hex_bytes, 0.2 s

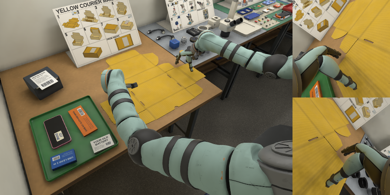R 200 621 829, 3 100 -4, -68 5 73, 81, tips 13 -10 103, 18 89 104, 3 90 105. L -140 621 589, 3 100 -5, 45 -5 -89, 81, tips 13 10 103, 18 -89 104, 3 -90 105. Base. Camera 647, 0 72 69, 100 0 0

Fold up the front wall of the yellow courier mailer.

8037F889F8008008000008008008008008008008008008008068068A4800800800000800800800800800800800800800800800800
